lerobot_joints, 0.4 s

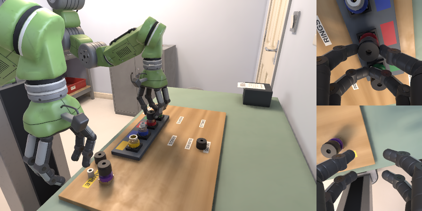R joints 12 -34 96 49 122 145 -146, 444 -273 108, 0 0 -100, -24 -97 0, 40, tips 18 -28 147, 18 28 147, -18 28 147, -18 -28 146. L joints -17 -11 69 54 61 -149 60, 489 74 80, 0 0 -100, -95 30 0, 25, tips 18 19 146, 18 -22 147, -18 -6 142, -18 5 142. Torso joints 732. Base. Camera 729 -501 374, -33 85 -40, 94 35 -2
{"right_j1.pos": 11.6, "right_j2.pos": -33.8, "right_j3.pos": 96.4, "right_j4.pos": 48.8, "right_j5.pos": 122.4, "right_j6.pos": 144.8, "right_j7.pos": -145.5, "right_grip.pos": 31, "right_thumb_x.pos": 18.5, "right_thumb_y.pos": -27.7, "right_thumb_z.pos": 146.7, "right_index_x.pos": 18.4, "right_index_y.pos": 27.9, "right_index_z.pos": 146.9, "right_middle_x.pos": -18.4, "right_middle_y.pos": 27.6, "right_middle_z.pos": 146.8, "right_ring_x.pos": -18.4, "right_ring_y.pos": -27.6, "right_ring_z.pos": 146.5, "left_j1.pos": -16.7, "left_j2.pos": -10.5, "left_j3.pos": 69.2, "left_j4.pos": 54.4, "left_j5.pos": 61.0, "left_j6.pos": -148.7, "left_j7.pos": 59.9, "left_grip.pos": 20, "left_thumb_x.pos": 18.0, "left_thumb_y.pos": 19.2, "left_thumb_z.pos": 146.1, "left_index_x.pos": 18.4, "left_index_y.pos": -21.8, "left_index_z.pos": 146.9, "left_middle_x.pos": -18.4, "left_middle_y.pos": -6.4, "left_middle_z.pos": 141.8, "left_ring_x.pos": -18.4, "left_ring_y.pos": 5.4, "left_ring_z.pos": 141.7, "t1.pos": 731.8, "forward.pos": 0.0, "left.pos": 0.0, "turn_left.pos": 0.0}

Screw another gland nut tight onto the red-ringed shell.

{"right_j1.pos": 11.6, "right_j2.pos": -33.9, "right_j3.pos": 96.1, "right_j4.pos": 48.9, "right_j5.pos": 122.7, "right_j6.pos": 144.4, "right_j7.pos": -145.2, "right_grip.pos": 31, "right_thumb_x.pos": 18.5, "right_thumb_y.pos": -27.8, "right_thumb_z.pos": 146.7, "right_index_x.pos": 18.4, "right_index_y.pos": 27.7, "right_index_z.pos": 146.9, "right_middle_x.pos": -18.4, "right_middle_y.pos": 27.9, "right_middle_z.pos": 146.9, "right_ring_x.pos": -18.4, "right_ring_y.pos": -28.0, "right_ring_z.pos": 146.5, "left_j1.pos": -17.7, "left_j2.pos": -5.5, "left_j3.pos": 64.5, "left_j4.pos": 53.9, "left_j5.pos": 60.5, "left_j6.pos": -148.5, "left_j7.pos": 8.8, "left_grip.pos": 8, "left_thumb_x.pos": 17.9, "left_thumb_y.pos": 2.0, "left_thumb_z.pos": 138.7, "left_index_x.pos": 18.4, "left_index_y.pos": 4.0, "left_index_z.pos": 137.4, "left_middle_x.pos": -18.4, "left_middle_y.pos": 1.5, "left_middle_z.pos": 138.4, "left_ring_x.pos": -18.4, "left_ring_y.pos": -2.0, "left_ring_z.pos": 138.4, "t1.pos": 733.0, "forward.pos": 0.1, "left.pos": 0.1, "turn_left.pos": 0.0}
